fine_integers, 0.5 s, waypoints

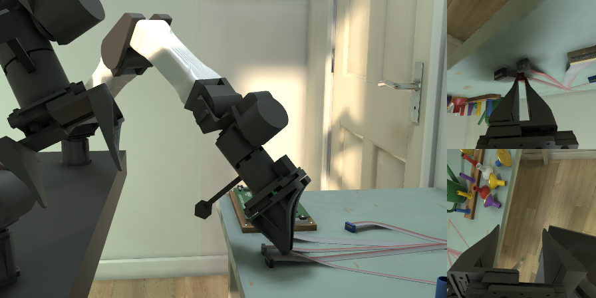R 194 -420 214, 42 -36 -83, -90 -13 -40, 75. L 455 -145 22, 57 -34 -75, 51 86 0, 11. Camera 286 -923 348, 9 97 -21, 100 -9 0
19409,-42028,21382,-21573,20492,-9024,7500,45520,-14530,2171,6451,23426,-2457,1140

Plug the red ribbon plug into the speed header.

19404,-42033,21389,-21569,20495,-9028,7500,45251,-13972,2814,6532,23658,-2299,140
